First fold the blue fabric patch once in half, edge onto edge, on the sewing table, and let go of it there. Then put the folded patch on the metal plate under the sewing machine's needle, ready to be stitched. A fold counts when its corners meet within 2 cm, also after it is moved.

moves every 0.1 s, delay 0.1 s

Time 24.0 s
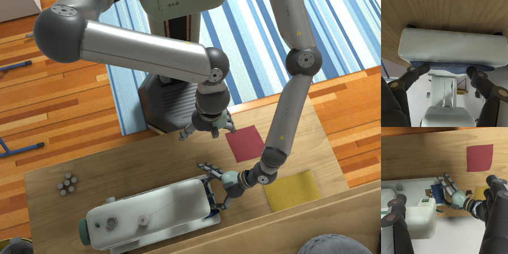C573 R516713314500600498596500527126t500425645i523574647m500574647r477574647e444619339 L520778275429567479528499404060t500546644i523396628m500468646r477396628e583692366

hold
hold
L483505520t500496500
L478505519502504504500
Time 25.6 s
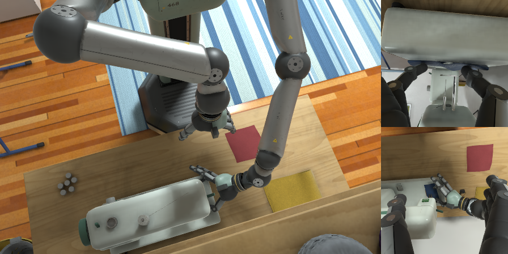C573 R515713314500600499596500527126t500425645i523574647m500574647r477574647e444619339 L513777273421557478527500404056t500538645i523396628m500464646r477396628e579697366

L509480522503502495500
L517479522504502493500
L523478522504502492500
L526477521504502491500
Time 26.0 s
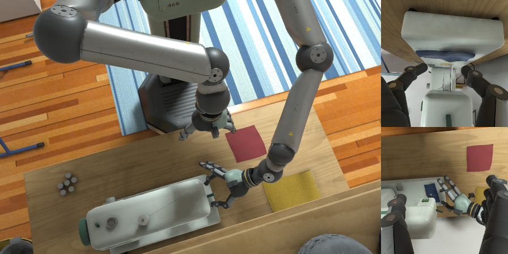C573 R516713314500600498596500527126t500425645i523574647m500574647r477574647e444619339 L526767276429566478529500404056t500538645i523396628m500464646r477396628e593686368

L525480519504502491500
L514488514503502494500
hold
L495502508
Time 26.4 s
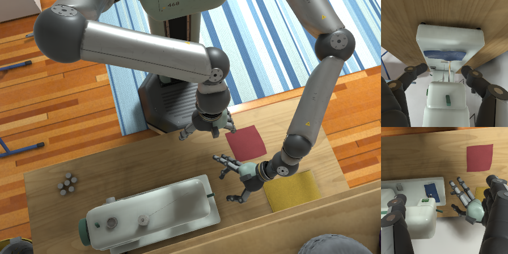C573 R516713314500600498596500527126t500425645i523574647m500574647r477574647e444619339 L534761280435573481528500404056t500538645i523396628m500464646r477396628e599677369

hold
hold
hold
hold
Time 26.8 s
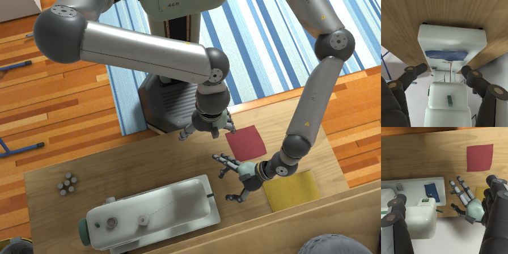C573 R516713314500600499596500527126t500425645i523574647m500574647r477574647e444619339 L534762280435573481528500404056t500538645i523396628m500464646r477396628e599677369

hold
hold
hold
hold
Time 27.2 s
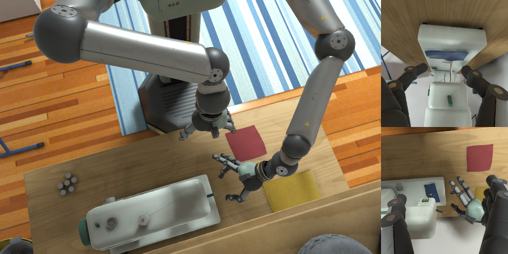C573 R516713314500600498596500527126t500425645i523574647m500574647r477574647e444619339 L534762280435573481528500404056t500538645i523396628m500464646r477396628e599677369

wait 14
L497502506
done
